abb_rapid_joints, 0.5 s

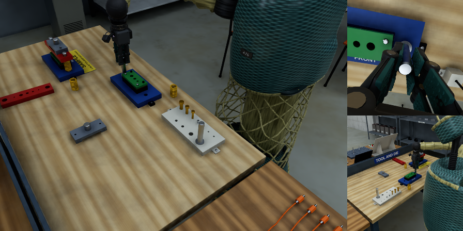R joints 103 76 83 125 -85 -93 60, 569 -382 936, 0 -1 -100, -18 -98 1, 17. Torso joints 561. Base. Camera 1162 624 1632, -50 -56 -67, -75 66 1
MoveAbsJ [103.0,76.1,83.0,125.3,-84.8,-93.3,59.7], vmax, fine, tool0;
g_MoveTo 16.5;
Set_torso [561.4];
Set_base [0.0,0.0,0.0];

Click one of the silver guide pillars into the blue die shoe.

MoveAbsJ [100.5,76.2,83.8,125.4,-86.3,-92.3,59.6], vmax, fine, tool0;
g_MoveTo 0.0;
Set_torso [560.3];
